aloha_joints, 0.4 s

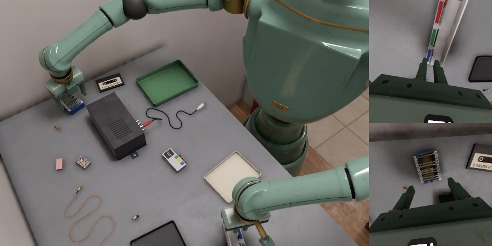R joints 78 63 -84 48 112 -89 113, 484 -627 66, -1 -8 -100, -98 20 0, 84. L joints 96 12 -114 70 -105 79 -100, 551 77 62, 0 0 -100, 72 -69 0, 17. Torso joints 321. Base. Camera 858 106 947, -47 -32 -82, -56 83 0
[1.679, 0.216, -1.985, 1.216, -1.835, 1.381, -1.745, 0.15, 1.356, 1.101, -1.461, 0.841, 1.962, -1.558, 1.978, 0.76, 0.321, 0.000, 0.000, 0.000]

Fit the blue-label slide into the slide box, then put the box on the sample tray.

[1.642, 0.192, -1.990, 1.170, -1.838, 1.357, -1.759, 0.12, 1.277, 1.033, -1.447, 0.716, 1.953, -1.467, 1.890, 0.71, 0.321, 0.000, 0.000, 0.000]
